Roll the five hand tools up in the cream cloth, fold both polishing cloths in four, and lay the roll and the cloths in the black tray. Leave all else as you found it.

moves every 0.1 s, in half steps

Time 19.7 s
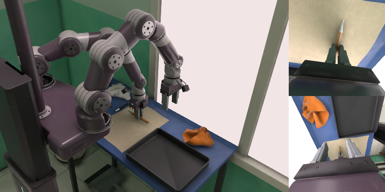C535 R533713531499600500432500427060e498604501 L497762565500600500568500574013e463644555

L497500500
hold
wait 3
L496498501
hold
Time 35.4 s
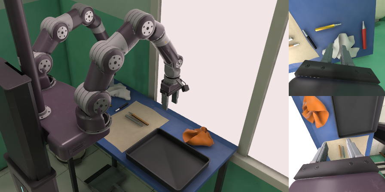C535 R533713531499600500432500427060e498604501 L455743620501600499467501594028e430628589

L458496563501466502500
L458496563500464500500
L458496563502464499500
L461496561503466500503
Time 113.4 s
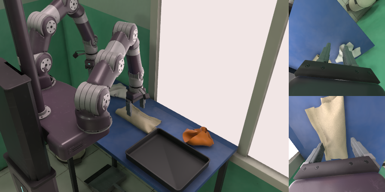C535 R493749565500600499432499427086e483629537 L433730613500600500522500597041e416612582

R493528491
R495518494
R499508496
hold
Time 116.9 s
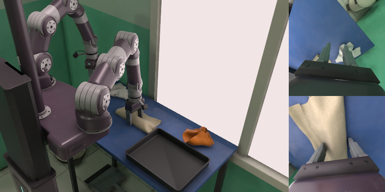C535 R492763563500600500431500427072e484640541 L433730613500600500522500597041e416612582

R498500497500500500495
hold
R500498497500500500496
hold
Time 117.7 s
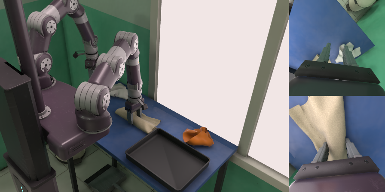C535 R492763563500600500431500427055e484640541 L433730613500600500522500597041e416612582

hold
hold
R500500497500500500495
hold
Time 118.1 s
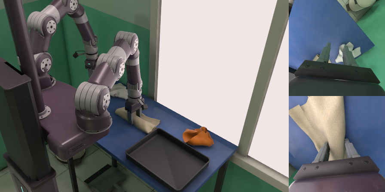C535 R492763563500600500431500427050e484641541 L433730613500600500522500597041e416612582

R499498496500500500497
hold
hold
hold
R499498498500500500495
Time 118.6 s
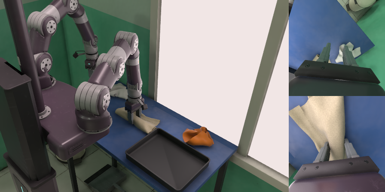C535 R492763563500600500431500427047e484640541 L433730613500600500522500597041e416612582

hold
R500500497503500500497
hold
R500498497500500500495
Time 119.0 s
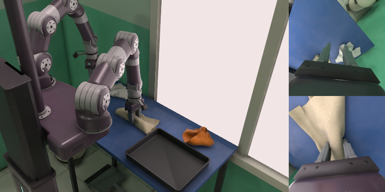C535 R492763563500600501431500427040e484640541 L433730613500600500522500597041e416612582

hold
R499498498500500500495
hold
R500498497500500500495
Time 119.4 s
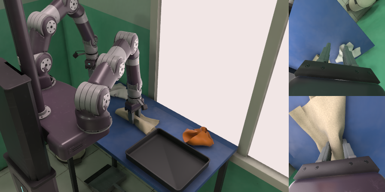C535 R492763563500600500431500427038e484640541 L433730613500600500522500597041e416612582

hold
hold
hold
hold
R499498498
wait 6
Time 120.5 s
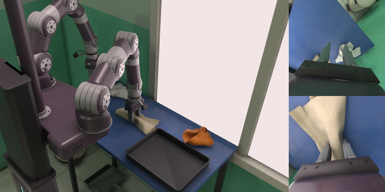C535 R491763563500600500431500427038e484640541 L433730613500600500522500597041e416612582

hold
hold
R500498497500500500495
hold
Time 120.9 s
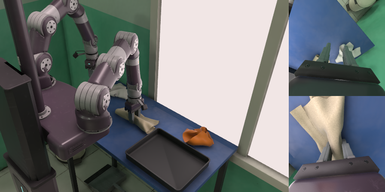C535 R491763563500600500431500427033e484640541 L433730613500600500522500597041e416612582

R500498497500500500495
hold
R500500497500500500495
R500502497502500499495
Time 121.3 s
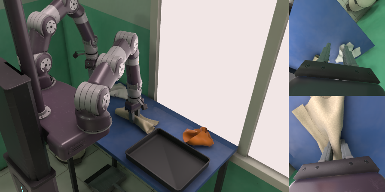C535 R492763563500600500431500427028e484640541 L433730613500600500522500597041e416612582

R499500498502500499495
hold
R500500497500500500495
R500500497
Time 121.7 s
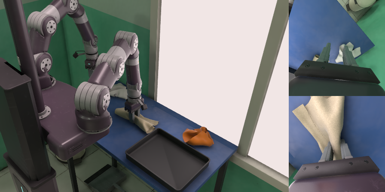C535 R491763563500600500431500427027e484640541 L433730613500600500522500597041e416612582

R500500497500500500504
hold
hold
hold
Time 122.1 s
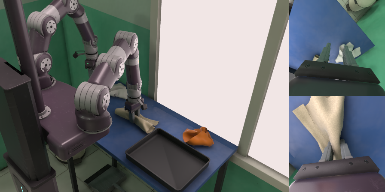C535 R491763563500600500431500427026e484640541 L433730613500600500522500597041e416612582

hold
hold
R500496497
R500488497
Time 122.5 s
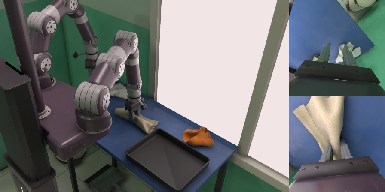C535 R491763563500600500431500427026e484640541 L433730613500600500522500597041e416612582

R502476499
R503466500
R504460502500498500504
R507458505502498499504
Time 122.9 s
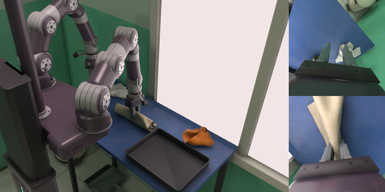C535 R492756564500600500432501427024e483635539 L433730613500600500522500597041e416612582

R510460510506500495500
R514464515509500493500
R516464518513500490500
R520464520513500487500
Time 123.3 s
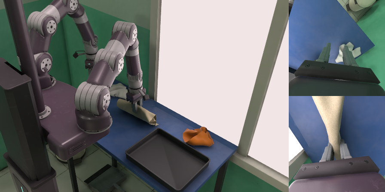C535 R496748567507599508432510427024e483628537 L433730613500600500522500597041e416612582

R520466520513500487500
R518470519511500489500
R514478515509500493500
R508486507506500495500
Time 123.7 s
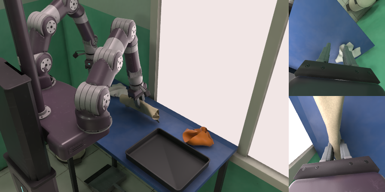C535 R499744571513598514433520428024e482624535 L433730613500600500522500597041e416612582

R504490502
hold
hold
hold
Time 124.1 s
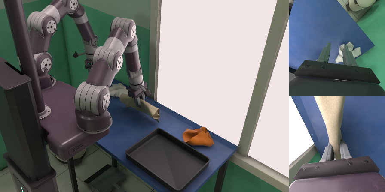C535 R500743572514598516433521429024e481624535 L433730613500600500522500597041e416612582

hold
hold
hold
hold
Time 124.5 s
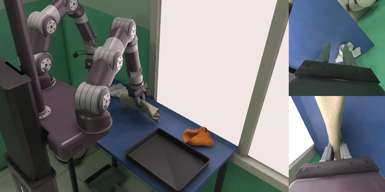C535 R500743572514598516433521429024e481624535 L433730613500600500522500597041e416612582

hold
hold
hold
hold
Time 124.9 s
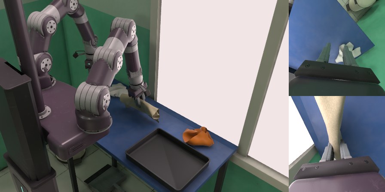C535 R500743572514598516433521429024e481624535 L433730613500600500522500597041e416612582

hold
hold
hold
hold
hold
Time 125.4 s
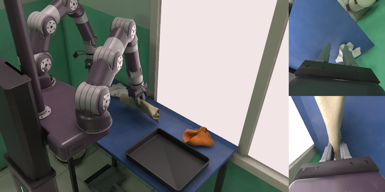C535 R500743572514598516433521429024e481624535 L433730613500600500522500597041e416612582

hold
hold
hold
hold
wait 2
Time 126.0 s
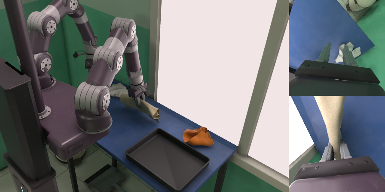C535 R500743572514598516433521429024e481624535 L433730613500600500522500597041e416612582

R502498499
R503500500
R505502503502500499500
R507504505
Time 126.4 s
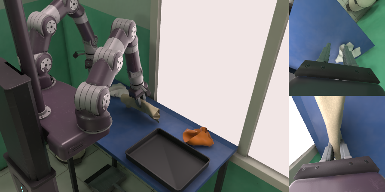C535 R501744573515598516433522429024e482624535 L433730613500600500522500597041e416612582

R505504503502500499500
R505502503
R505502503502500499500
R507502505
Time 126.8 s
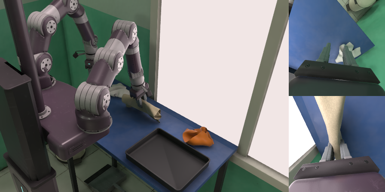C535 R502745574515597517433523429024e483626536 L433730613500600500522500597041e416612582

R507502505502500499500
R507502505
R505502503503500498500
R505502503
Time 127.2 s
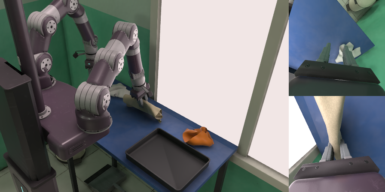C535 R503746576516597518434524429024e483628537 L433730613500600500522500597041e416612582

R505502503
R507502505
R508502504502500499500
R508502504
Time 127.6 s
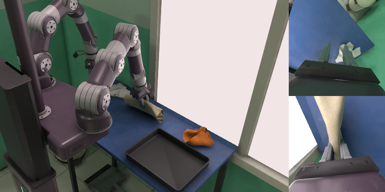C535 R505748577517597518434525429024e484630537 L433730613500600500522500597041e416612582

R505502503502500499500
R505502503
R505502503502500499500
R507502505
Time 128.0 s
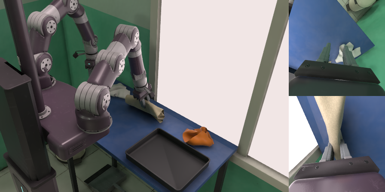C535 R506749579517597519434525429024e485632538 L433730613500600500522500597041e416612582

R507502505502500499500
R507502505503500498500
R505502503
R507500505
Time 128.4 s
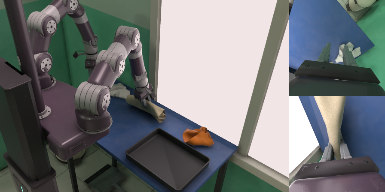C535 R508750581518596520434527429024e485634538 L433730613500600500522500597041e416612582

R507500505
R507502505502500499500
R507502505
R507500505502500499500
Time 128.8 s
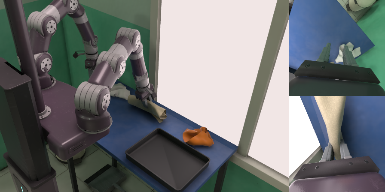C535 R509751582519596520434527430024e486636539 L433730613500600500522500597041e416612582

R507500505
R507500505502500499500
R507500505
R507500505
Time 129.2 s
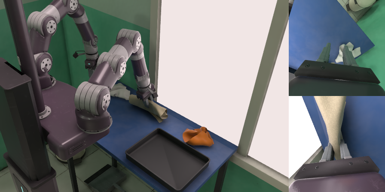C535 R511752584519596520435528430024e486637539 L433730613500600500522500597041e416612582

R507500505502500499500
R507498505
R508498504502500499500
R508500504
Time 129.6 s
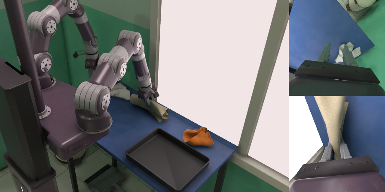C535 R513753586520596521435529430024e487639539 L433730613500600500522500597041e416612582

R507500505502500499500
R507500505
R507500505
R507500505502500499500
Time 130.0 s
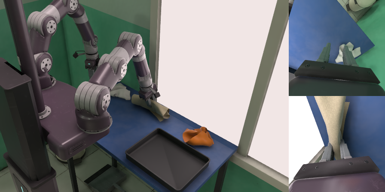C535 R515754588520596521435529430024e488641540 L433730613500600500522500597041e416612582

R507500505
R508500507
R507502505503500500500
R505504503
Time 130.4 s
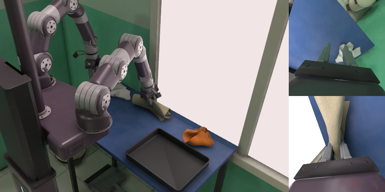C535 R516755589520595522435530430024e488643540 L433730613500600500522500597041e416612582

R504504502502500499500
R504504502
R504506502
R504508502
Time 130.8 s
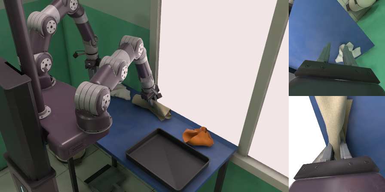C535 R517757590521595523435531430024e489645540 L433730613500600500522500597041e416612582

R503510500
R502508499
R500508497
R500508497
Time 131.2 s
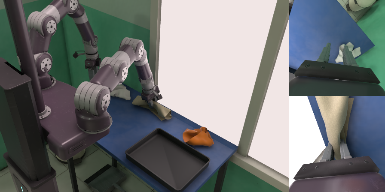C535 R518759591521595523435531430024e489648541 L433730613500600500522500597041e416612582

R499498496
hold
R500498500
hold
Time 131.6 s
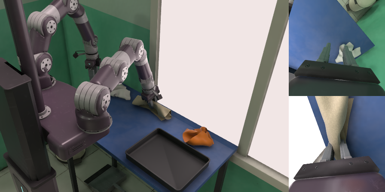C535 R518759591521595523435531430024e489647541 L433730613500600500522500597041e416612582

hold
hold
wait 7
R500498497500500500510
R500496497500500500525
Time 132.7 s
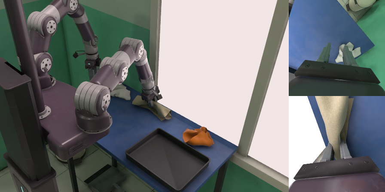C535 R518759591521595523435531430024e489647541 L433730613500600500522500597041e416612582

hold
R499494498500500500508
hold
hold
